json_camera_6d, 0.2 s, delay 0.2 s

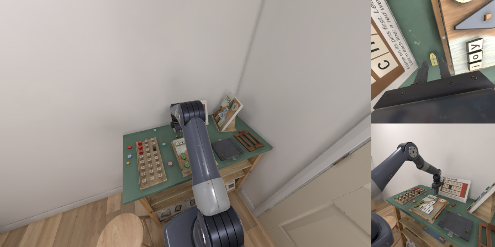R -59 76 933, 1 76 65, 32 61 -72, 28. Base. Camera 702, 0 -76 -65
{"arm": {"position": [-0.059, 0.076, 0.933], "rotation": [0.946, -0.215, 0.243, 0.325, 0.615, -0.719], "gripper": 0.028}, "base": [0.000, 0.000, 0.000]}

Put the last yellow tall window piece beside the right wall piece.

{"arm": {"position": [-0.058, 0.083, 0.937], "rotation": [0.954, -0.200, 0.225, 0.301, 0.620, -0.725], "gripper": 0.028}, "base": [0.000, 0.000, 0.000]}
